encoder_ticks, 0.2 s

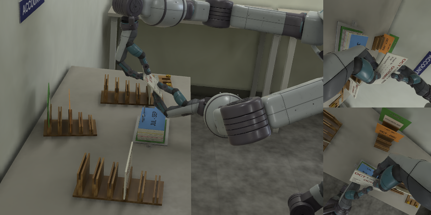R joints 118 22 -79 67 90 -105 46, 799 -55 233, -70 0 -71, 71 0 -70, 3, tips 21 45 153, 36 67 154, 11 70 155. L joints 109 32 -113 119 -24 -73 -98, 740 -57 175, 70 -54 47, -64 -17 75, 0, tips 21 -47 152, 30 -65 155, 6 -67 154. Torso joints 407. Base. Camera 710 1671 907, 1 -91 -42, -100 -5 8
3393,2295,1153,2806,3073,854,2568,3,21,45,153,36,67,154,11,70,155,3286,2411,760,3398,1771,1216,931,0,21,-47,152,30,-65,155,6,-67,154,407,0,0,2048

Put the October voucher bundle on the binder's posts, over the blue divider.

3402,2288,1155,2793,3062,861,2558,12,22,40,153,35,74,154,11,76,155,3285,2416,762,3412,1797,1225,929,0,26,-82,136,28,-40,142,7,-56,147,407,0,0,2048
